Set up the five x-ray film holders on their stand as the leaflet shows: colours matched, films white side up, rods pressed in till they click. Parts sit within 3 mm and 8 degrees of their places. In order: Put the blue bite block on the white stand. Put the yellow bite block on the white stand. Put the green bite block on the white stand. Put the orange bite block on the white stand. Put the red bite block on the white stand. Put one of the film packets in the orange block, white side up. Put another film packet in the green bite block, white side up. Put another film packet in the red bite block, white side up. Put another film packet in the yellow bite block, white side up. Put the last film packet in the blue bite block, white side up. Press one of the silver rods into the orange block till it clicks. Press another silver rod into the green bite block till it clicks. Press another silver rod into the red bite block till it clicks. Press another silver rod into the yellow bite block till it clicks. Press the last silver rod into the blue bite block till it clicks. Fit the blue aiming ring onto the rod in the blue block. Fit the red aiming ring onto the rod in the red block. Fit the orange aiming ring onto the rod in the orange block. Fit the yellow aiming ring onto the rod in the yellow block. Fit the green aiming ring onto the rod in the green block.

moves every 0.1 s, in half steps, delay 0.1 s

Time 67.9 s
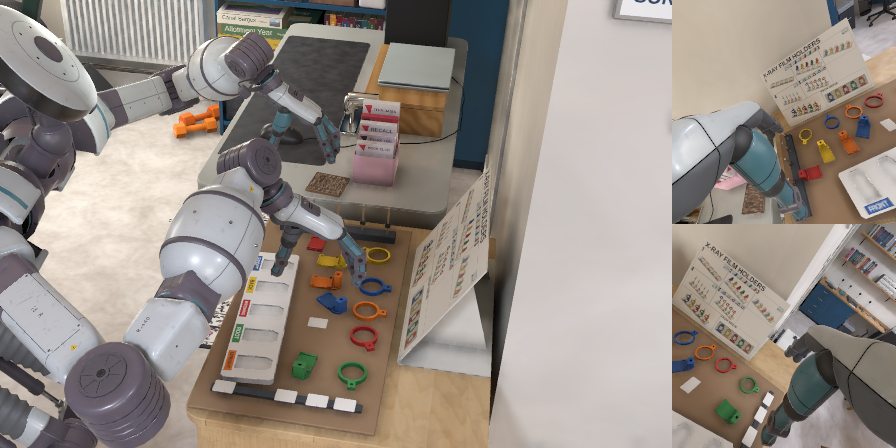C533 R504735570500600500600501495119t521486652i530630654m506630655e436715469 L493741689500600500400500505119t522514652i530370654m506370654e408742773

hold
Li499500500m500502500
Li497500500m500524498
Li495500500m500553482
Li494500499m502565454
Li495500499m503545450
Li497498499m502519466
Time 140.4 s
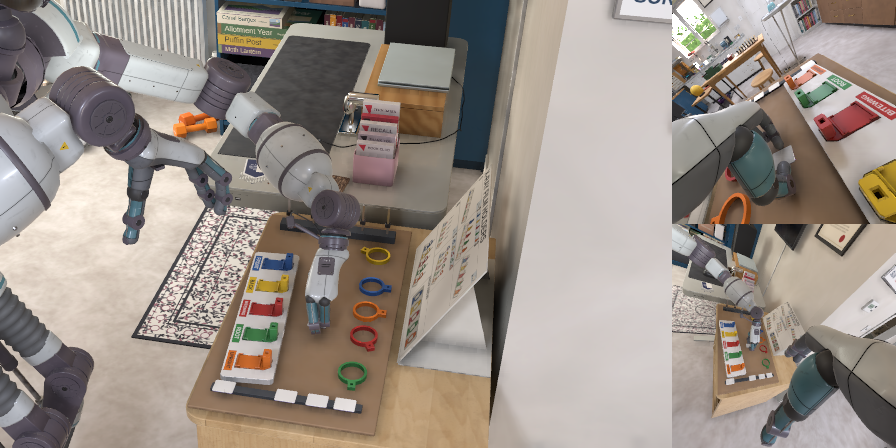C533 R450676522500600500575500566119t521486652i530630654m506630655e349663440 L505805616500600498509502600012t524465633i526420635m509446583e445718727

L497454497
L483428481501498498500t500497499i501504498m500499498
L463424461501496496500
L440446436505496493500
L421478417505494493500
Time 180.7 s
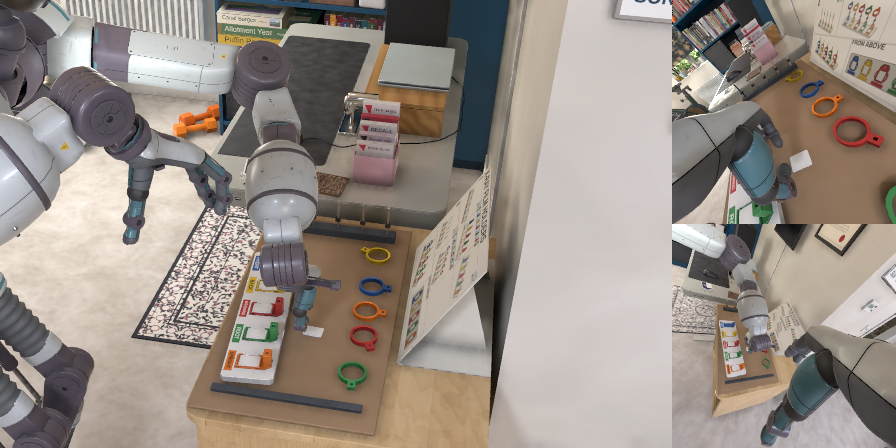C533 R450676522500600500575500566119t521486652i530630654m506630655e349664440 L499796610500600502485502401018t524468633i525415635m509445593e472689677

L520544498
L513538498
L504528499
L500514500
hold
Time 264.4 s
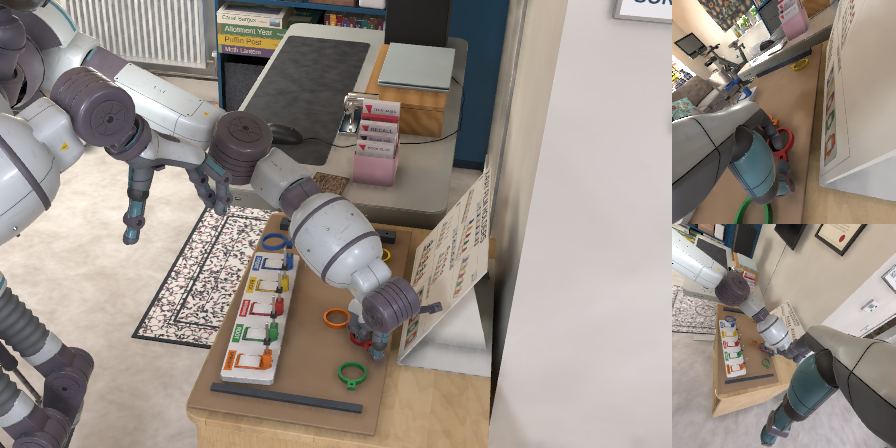C533 R450676522499600500575500566119t521486652i530630654m506630655e349663440 L531805597499600505538505408007t524461633i526422635m509446593e463709636

Lt500503500i500501500
Lt501501498i501503498m500500498
Lt501497497i501504497m500501496
Lt501495498i501504498
Lt500494499i500505499m500500496
Lm500500496
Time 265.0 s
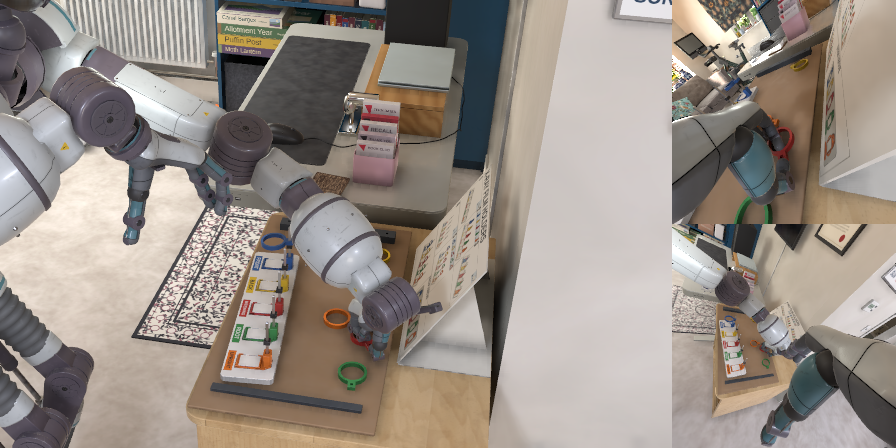C533 R450676522499600500575500566119t521486652i530630654m506630655e349663440 L531805597499600505538505408005t525461632i527424635m509446589e464709636

Li501506498m500500496
Lt500494498m500500496
Lm500500496
L500496500
L500478500t501494498m500500497
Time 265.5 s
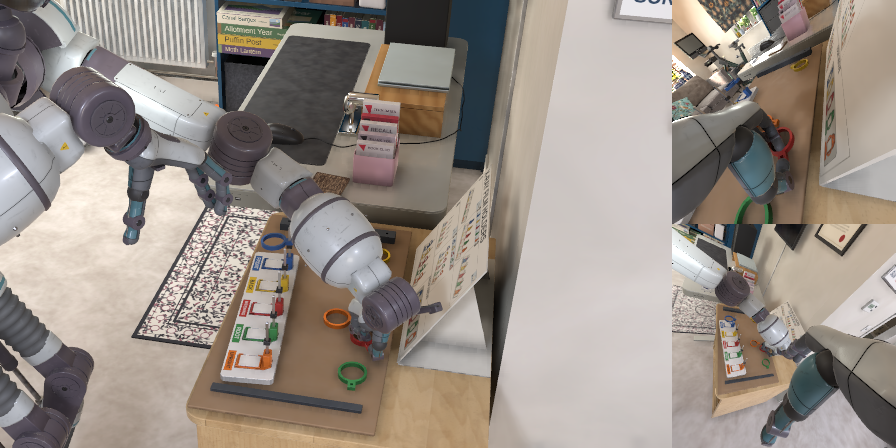C533 R450676522499600500575500566119t521486652i530630654m506630655e349663440 L531805597499600505538505408005t524461633i527424635m509446582e464709636

L500454500498498499500
L500430500498492499500i501507497m500499498
L499414502500482500500
L490400505499466502500m500498498
L474396514499450502500e525444549
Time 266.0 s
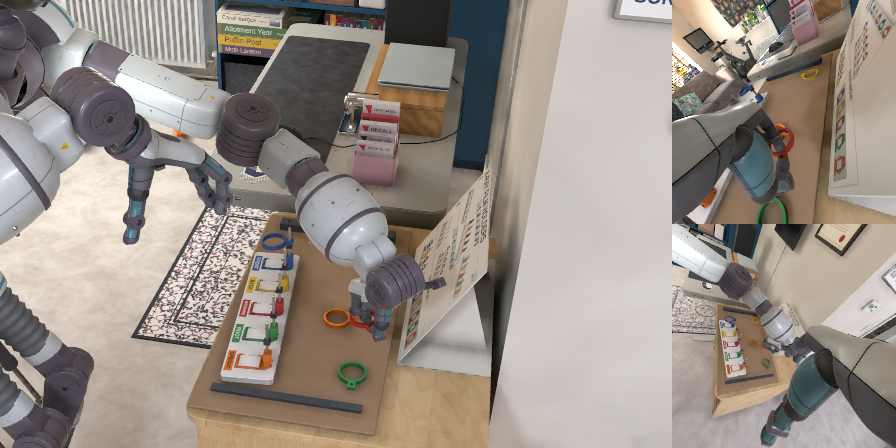C533 R450676522500600500575500566119t521486652i530630654m506630655e349663440 L530787597499600504549504413005t524460633i526425636m509445579e468700645

L443418529499440502500e527432586
L415448544499438502500e523424616
L393470556499436504500e514442634
L389474556498436506500e503452637
L390478555498440506500e493462633
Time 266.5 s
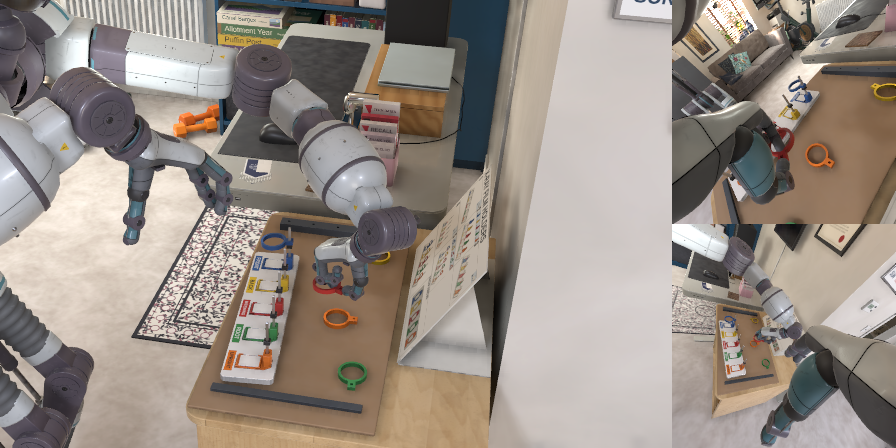C533 R450676522500600501575500566119t521486652i530630654m506630655e348663440 L509773607500600503587502450006t524460633i526425636m509444578e473683674

L397480551498442506500e484472630
L410482545498448506500
L423488539498456506500
L436494531498464506500
L451502525498472506500
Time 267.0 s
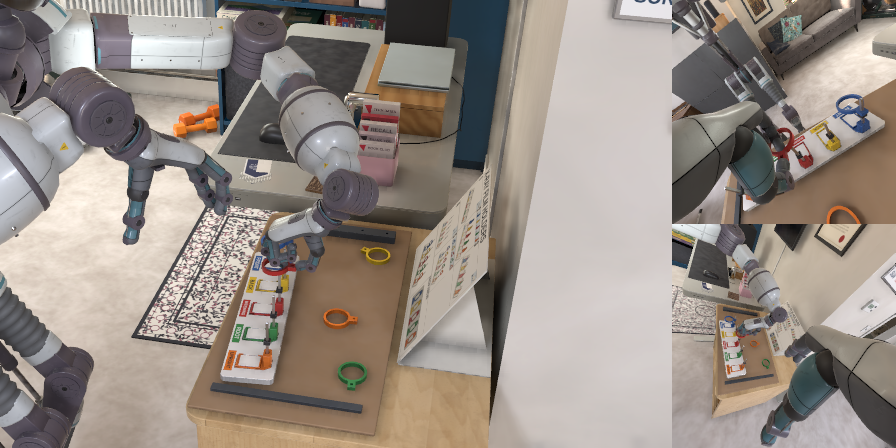C533 R450676522500600501575500566119t521486652i530630654m506630655e348663440 L487769618498600502599502490006t524460633i526425636m509444578e468679702

L471512515499484504500
L487516506
L496512499499498502500
hold
L500500500499500502500
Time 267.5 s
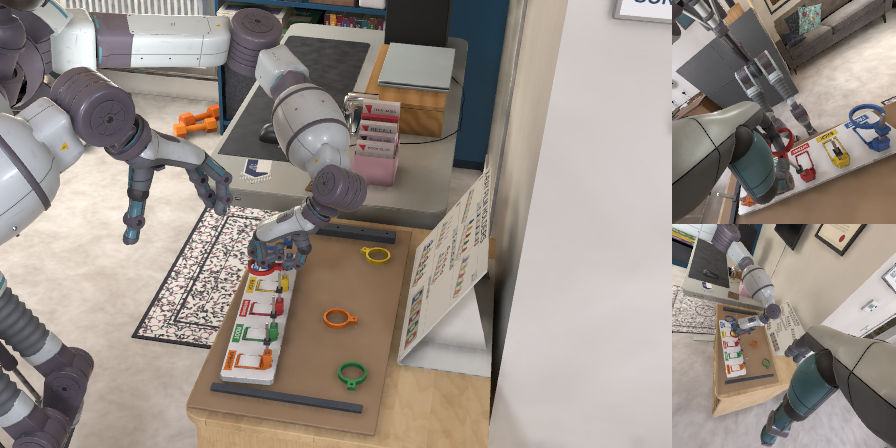C533 R450676521499600500575500566119t521486652i530630654m506630655e349663440 L483772620496600501600504498006t524460633i526425636m509444578e466681707

L499500502
hold
hold
L499502502
L497504503
L497506503
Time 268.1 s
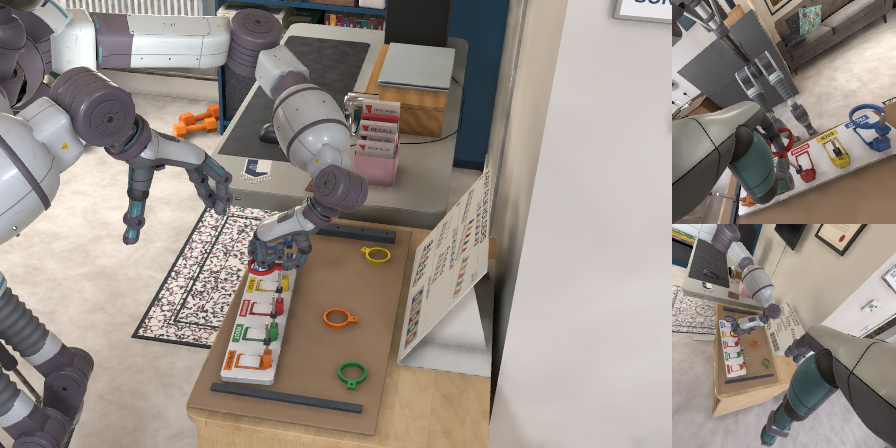C533 R450676522499600500575500566119t521486652i530630654m506630655e349663440 L483772620496600501600504497006t524460633i526425636m509444578e466681707

L499508502
L500510500
L500512500
L500512500
L500512500
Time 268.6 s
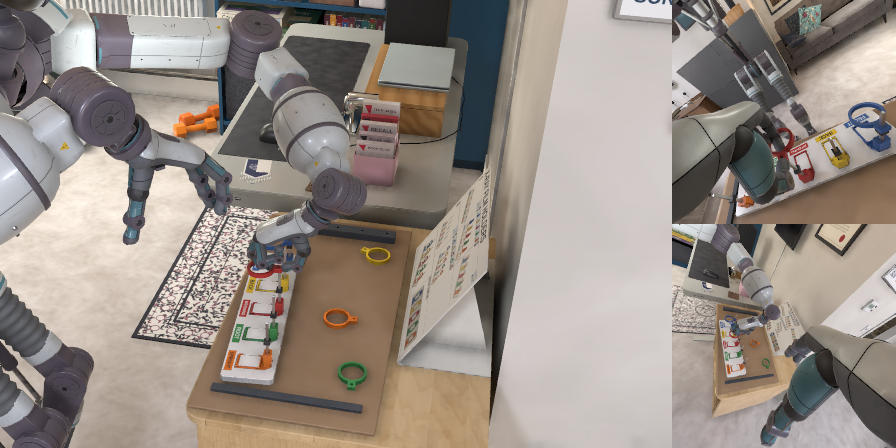C533 R450676522499600500575500566119t521486652i530630654m506630655e349663440 L482774621496600501600504497006t524460633i526424636m509444578e466682707

L500512500
L500500500
hold
hold
hold
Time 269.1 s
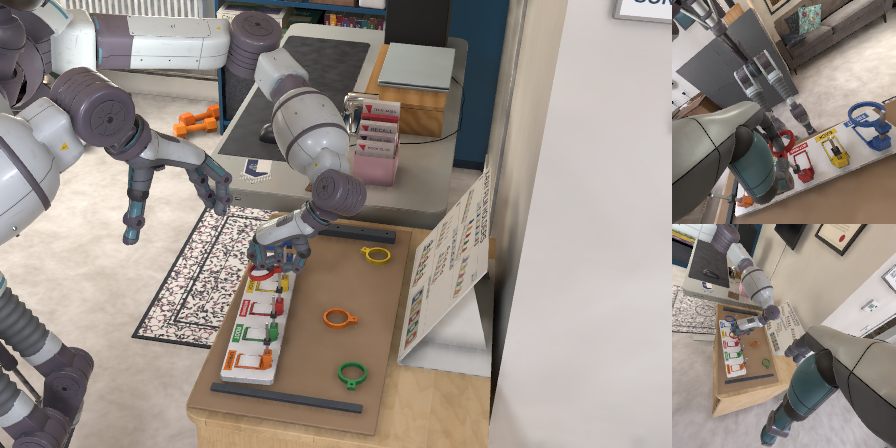C533 R450676522499600500575500566119t521486652i530630654m506630655e349663440 L482774621496600501600504497005t524460632i527425635m509444578e466683707

hold
hold
L500490500
L500482500
L500484500
L500494500
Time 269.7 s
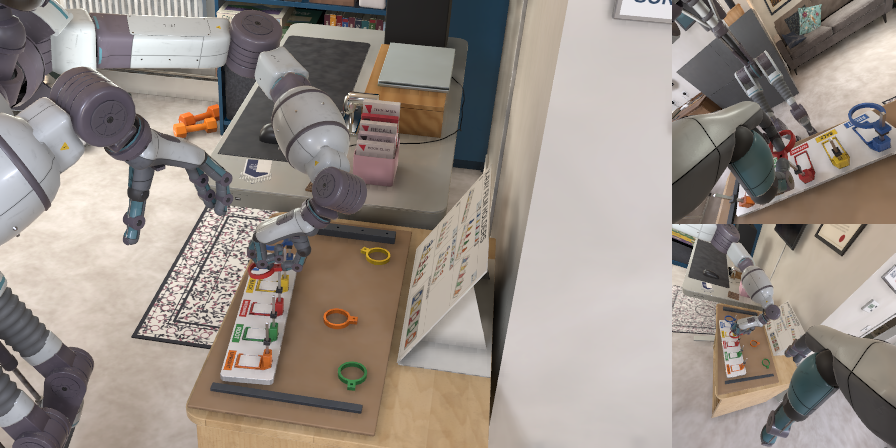C533 R450676522499600500575500566119t521486652i530630654m506630655e349663440 L482772620496600501600504497005t524460632i527425635m509444578e466681707

hold
hold
L500478500
L503458503
L528452512
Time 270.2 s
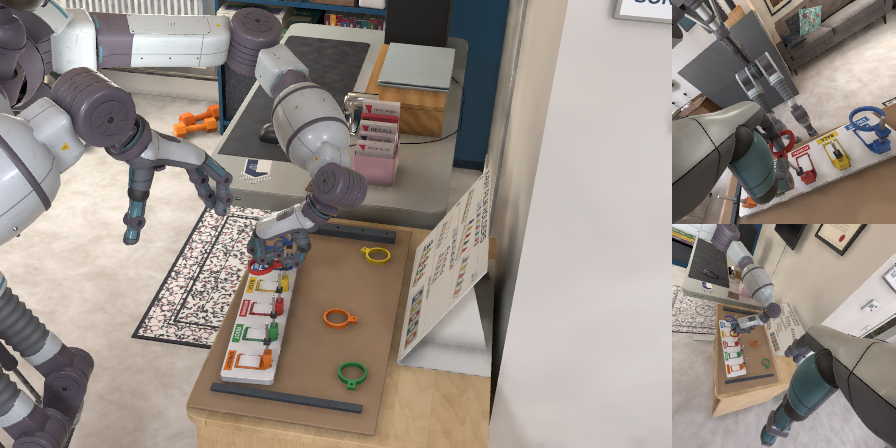C533 R450676522499600500575500566119t521486652i530630654m506630655e349663440 L483768621496600501600504497005t524460632i527425635m509444578e466679708

L553470523
L577508534
L588546539
L590572540
L581580535e507536462
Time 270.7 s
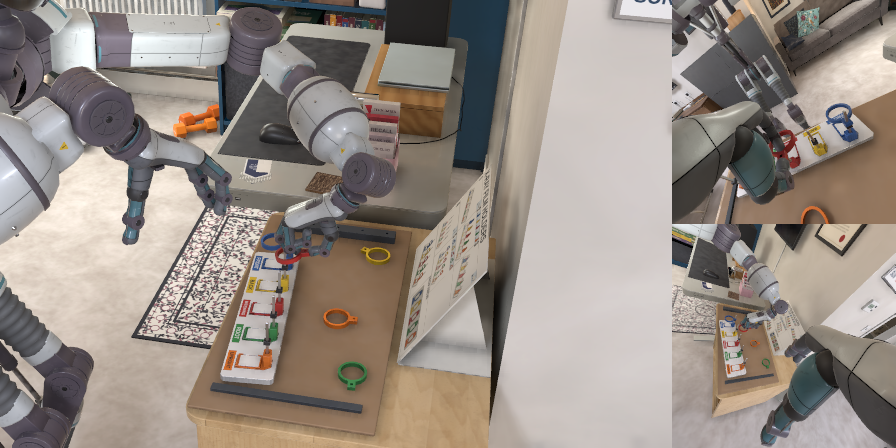C533 R450676522499600500575500566119t521486652i530630654m506630655e349663440 L501772629495600500600505497005t524460632i527425635m509444578e467682704

L555592524e505542461
L528602512499500496500e501550466
L509598505
L502582501
L500560500
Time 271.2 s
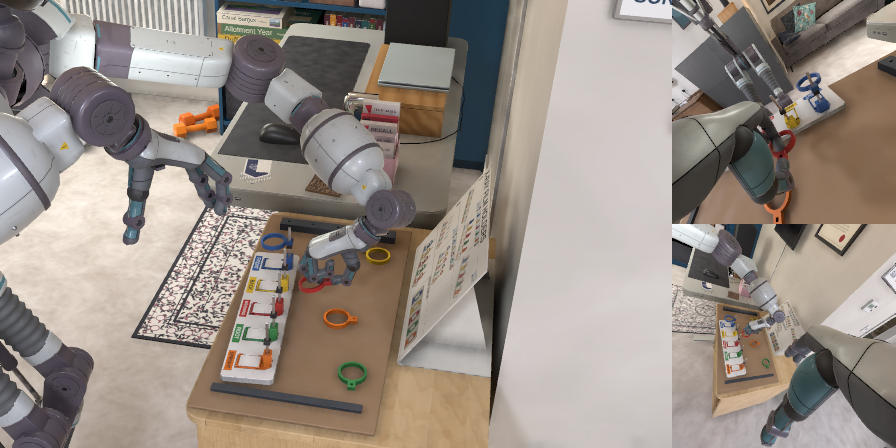C533 R450676522499600500575500566119t521486652i530630654m506630655e348663440 L509795632495600500600505498005t524460632i527425635m509444578e467694696

L499542497t501496499
L500520500
hold
hold
hold
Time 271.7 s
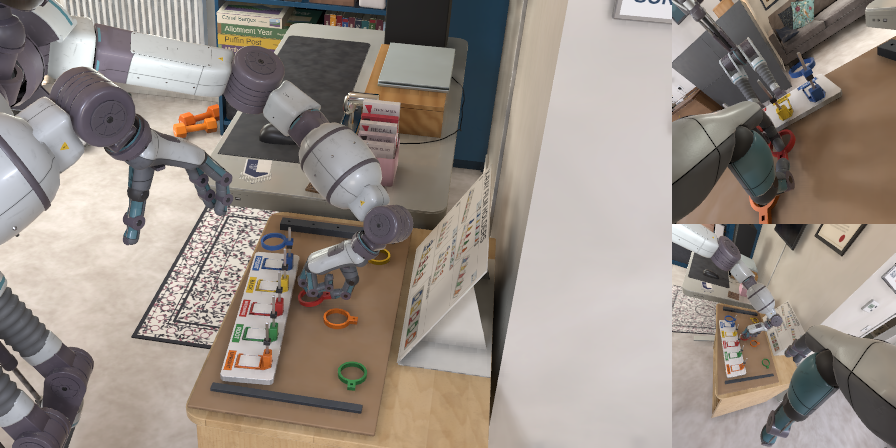C533 R450676522500600500575500566119t521486652i530630654m506630655e348663440 L509800632496600500600504498005t524460633i527425635m509444578e467697694

hold
L500504500
L500508500
L500510500
L500508500
L503508499
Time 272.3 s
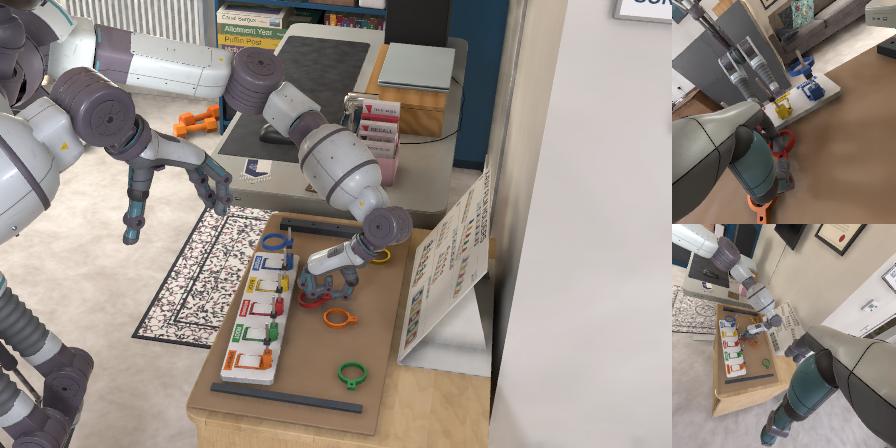C533 R450676522499600500575500566119t521486652i530630654m506630655e348663440 L509802632496600500600504498005t524460633i527425635m509444578e467698694

L503510499
L503512499
L503512499
L503512499
L503510499
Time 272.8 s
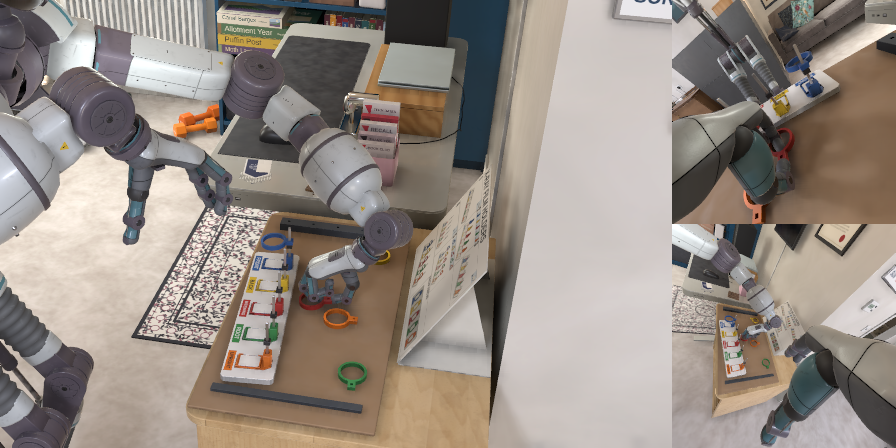C533 R450676522499600500575500566119t521486652i530630654m506630655e348663440 L509804632496600500600504498006t525461633i527425635m509444578e467700692

L500508500
L500506500
L500500500
hold
Lt500493498
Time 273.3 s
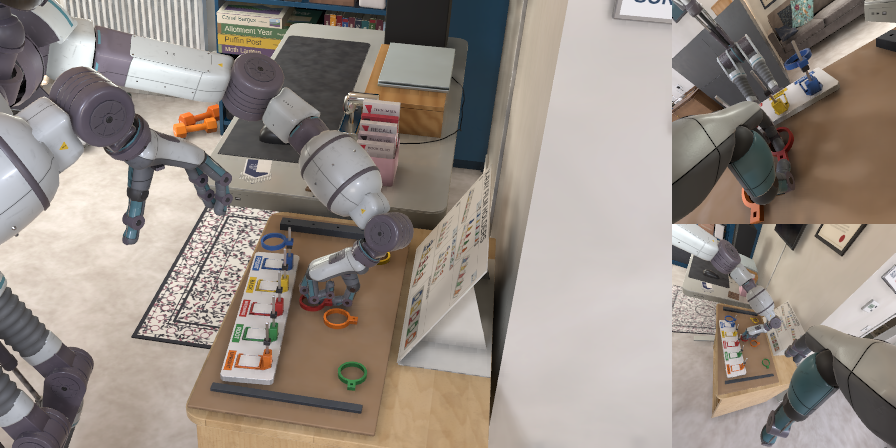C533 R450676522499600500575500566119t521486652i530630654m506630655e348663440 L510805632496600500600504498006t525462633i527425635m509444578e467700691

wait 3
Lt500497499i500503499
Lt501500500i500501500
Lt500501500i500499500
hold
Lt500501500i500499500
Lt500502500i500499500
Lt500505501i499496500
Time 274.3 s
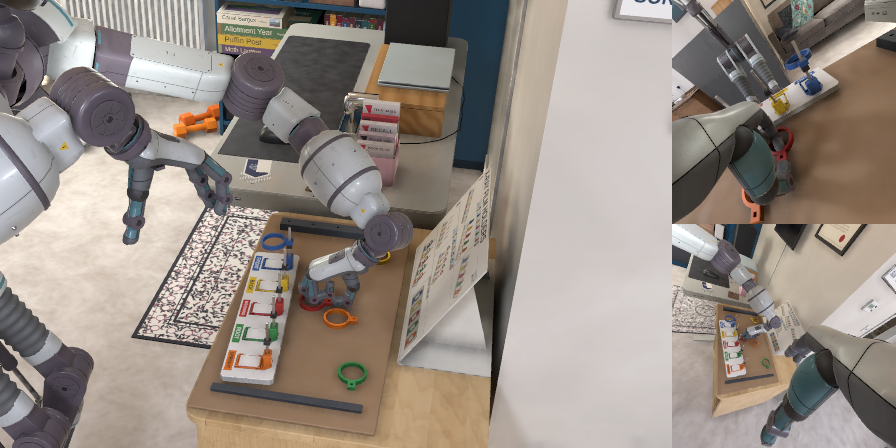C533 R450676522499600500575500566119t521486652i530630654m506630655e348663440 L510805632496600500600504498009t525463634i526423635m509444578e467700692

Lt500505500i499495499
Lt500505500i500497500
Li500499500
L500492500i500501500
L501476498t500501500
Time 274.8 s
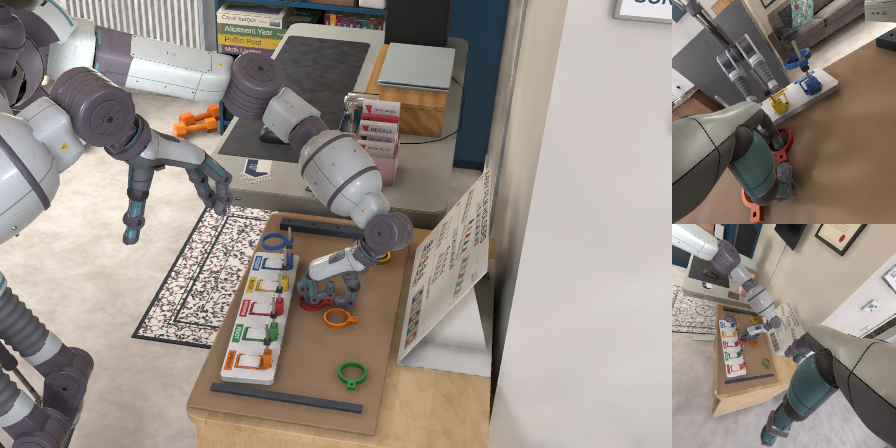C533 R450676522499600500575500566119t521486652i530630654m506630655e348663440 L510805632496600500600504498016t524469633i526419635m509444578e467700692

L500460494t500498500i500499500m500501504
L498454487t500497500i500499500m500502508
L498458480t500497500m500502509
L500470481501500503500t500498500m500500509
L501484485
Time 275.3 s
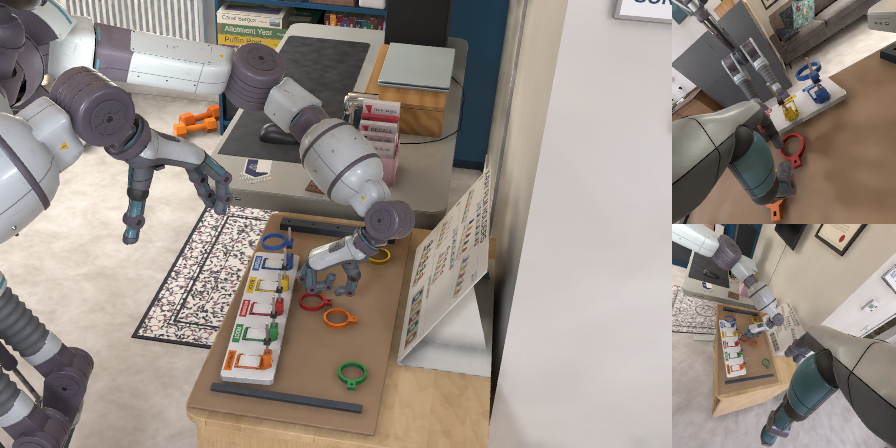C533 R450676522500600500575500566119t521486652i530630654m506630655e348663440 L509795629496600500600504498013t524466633i526419635m509446589e468695693

Lm500499504
hold
hold
hold
L499512508
L500528519498498499500
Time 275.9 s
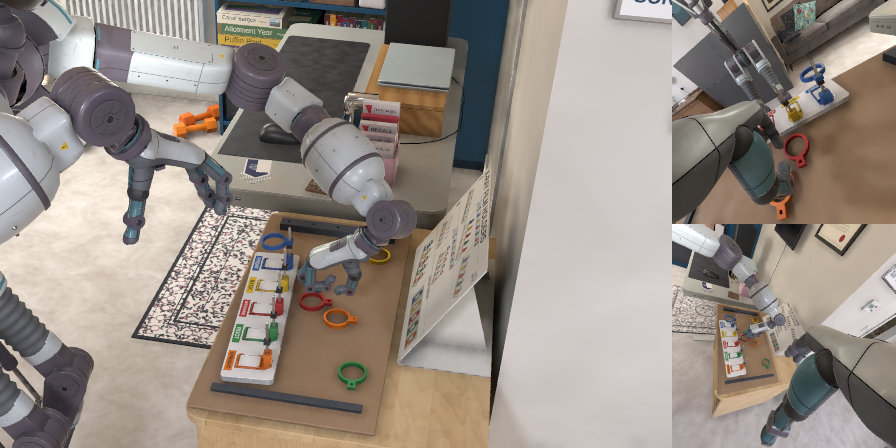C533 R450676522500600500575500566119t521486652i530630654m506630655e348663440 L509794628496600500600504498012t525465633i526419635m509445592e468695692

L498542523498496499500
L500544519
L499538510500498500500
L501526503
L501514498
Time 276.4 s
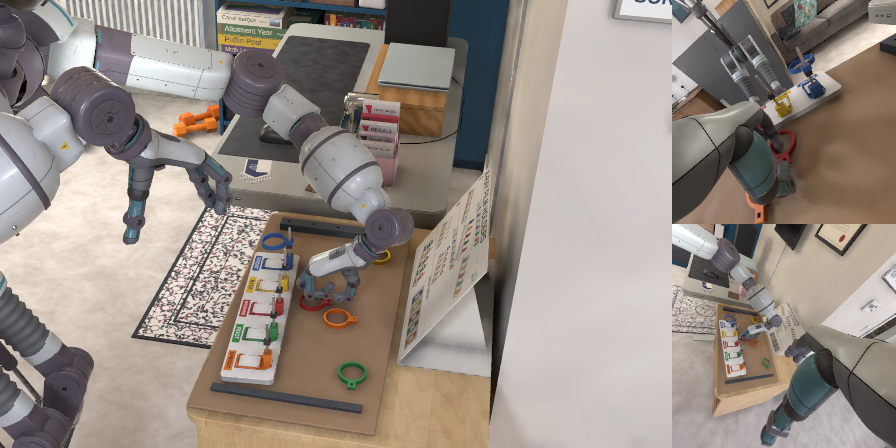C533 R450676522499600500575500566119t521486652i530630654m506630655e348663440 L509804632495600500600505500012t525465633i526419635m509445592e466701692

hold
hold
Lt500499500i500501501
Lt499495500i500504501
Lt500492500i501505500
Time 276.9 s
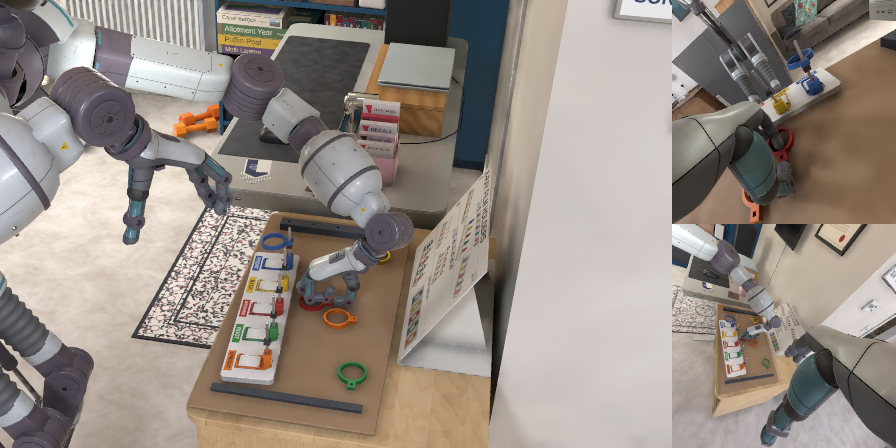C533 R450676522500600500575500566119t521486652i530630654m506630655e348663440 L509805632496600500600504500012t525465634i526420635m509445592e466701692

Lt500497500i501506500
Lt500504499i500501499
Lt500502498i500503498m500500499
Lt501497498i501504498m500501496
Lt501495498i501505498
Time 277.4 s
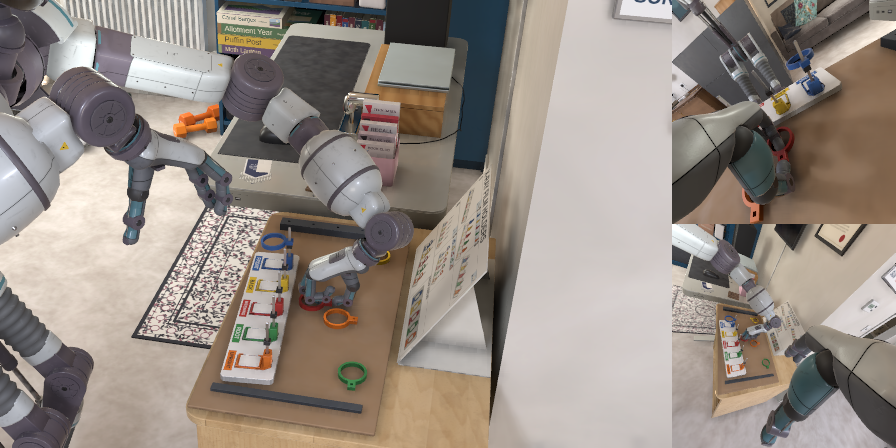C533 R450676522499600500575500566119t521486652i530630654m506630655e348663440 L509805632496600500600504500007t524463632i527424635m509445592e466701692

Lm500500496
Lt500494499i501506498m500500496
Lm500500496
Lm500500496
Lm500500496
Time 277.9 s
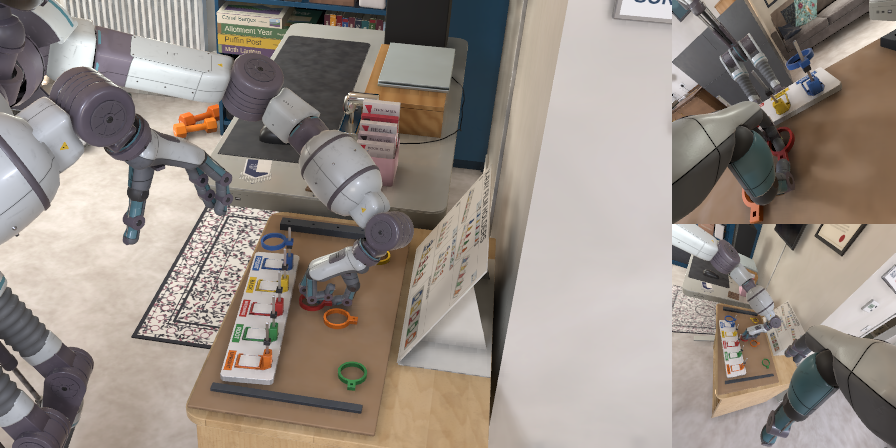C533 R450676522499600500575500566119t521486652i530630654m506630655e348663440 L509805632496600500600504500005t524462633i527425635m509446585e466701692

L500496500m500500496
L500476500
L500450500m500499498
L500416500
L497392501e505436534
